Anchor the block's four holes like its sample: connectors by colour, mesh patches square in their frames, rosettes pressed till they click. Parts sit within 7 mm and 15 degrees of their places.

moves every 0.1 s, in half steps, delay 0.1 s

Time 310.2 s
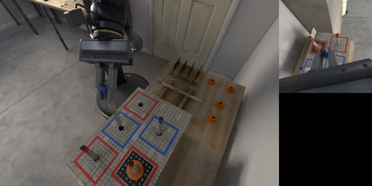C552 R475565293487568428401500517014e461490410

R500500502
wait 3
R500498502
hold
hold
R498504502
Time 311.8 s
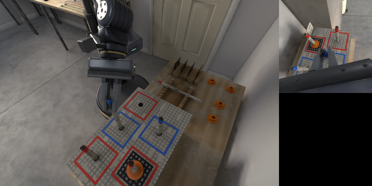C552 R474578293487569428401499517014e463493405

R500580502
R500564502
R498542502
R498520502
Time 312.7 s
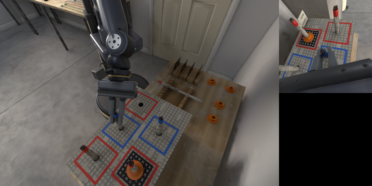C552 R474595294487569428401499517014e465499396

hold
hold
hold
R498498500
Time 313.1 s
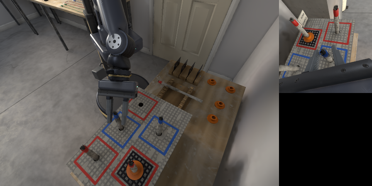C552 R475595294487569428401499517034e465499396

hold
hold
hold
hold
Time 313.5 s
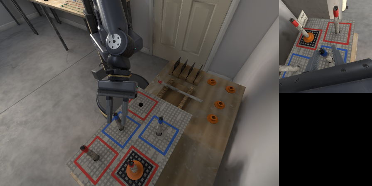C552 R475595293487569428401499517034e465499396

hold
hold
R500494506
R500484514500500498500
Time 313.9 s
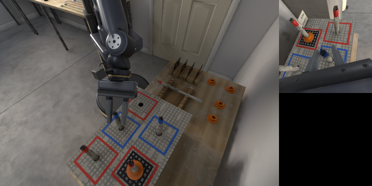C552 R475595294487569428401499517034e465499396

R503458528
R507436542500502498500
R518440564500504484500
R530460579501508464500
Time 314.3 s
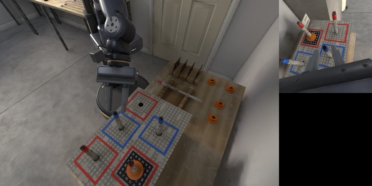C552 R476585301488569428402502518034e464494404

R536492589503516444500
R542522591506522430500
R546540591510528424500
R544546587514530424500
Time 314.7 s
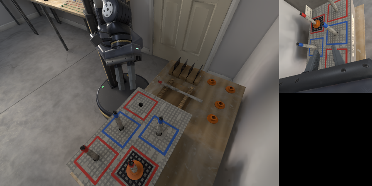C552 R485585320510571430415543531034e460487419

R540552583518530427500
R536552579520530433500
R534552577524532441500
R532550575529532445500
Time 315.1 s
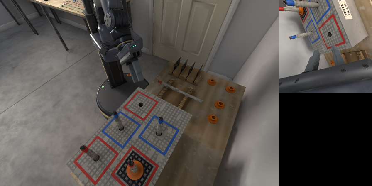C552 R493596338531569434458572555034e460486421

R530550575531532447500
R530552579535532449500
R528552581537534451500
R528552581539536453500
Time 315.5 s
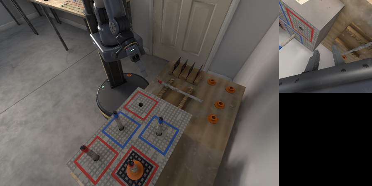C552 R500607355542569441503564577034e463487417

R528552581541534455500
R530556581543534457500
R536566583547534459500
R540572579547534463500
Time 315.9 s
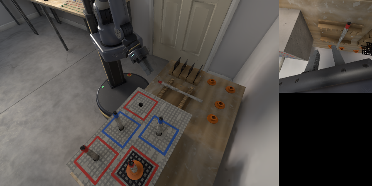C552 R507619373551570450543530585034e472493409

R541572553537526473500
R541568525524514483500
R532554501512506492500
R520534491
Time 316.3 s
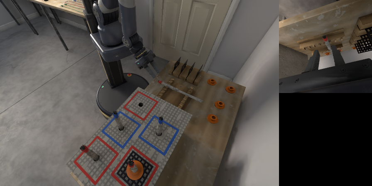C552 R516635382556572458560500580034e491508398

R510514492
hold
hold
hold
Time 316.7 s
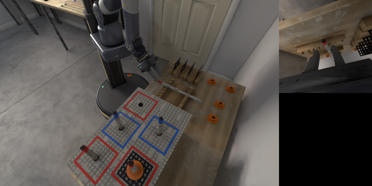C552 R519638381556571458560500580034e494513395

R510516492
R522534483
R528542481
R528538481500498500500
R522530485
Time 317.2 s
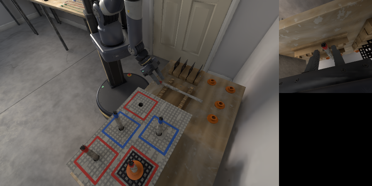C552 R523644378556571458560500580034e498519393

R512518492
R504508496
hold
hold
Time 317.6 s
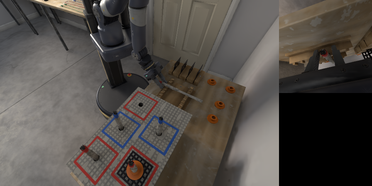C552 R526649375556572459559500581034e501523391

hold
R498498500500500500466
hold
hold
hold
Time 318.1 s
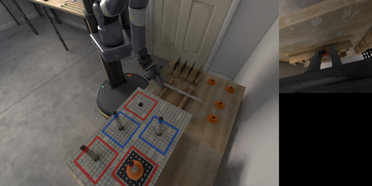C552 R526649375556572459559500581021e501523391

hold
hold
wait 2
R498494500
R498484500
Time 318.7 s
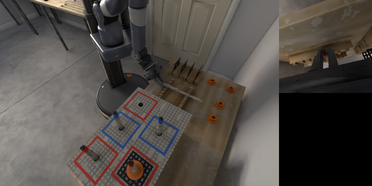C552 R526649375556572459559500581014e501523391

R498456498498500502500
R498428494494496504500
R491402474480486513500
R483386450467474523500
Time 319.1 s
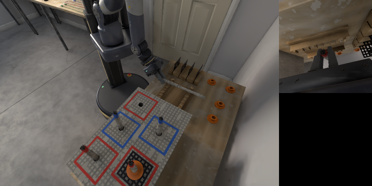C552 R526637374555572458557505582014e496513396

R476382435455464533500
R472382425447460541500
R470386421447458547500
R468386421447458553500
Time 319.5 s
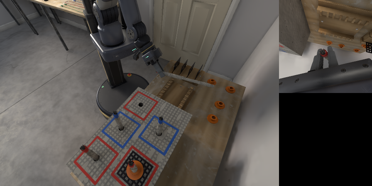C552 R520611359549570448524547585014e477493412

R464388423452458557500
R462388425458458559500
R462394431466462561500
R460398437472466561500
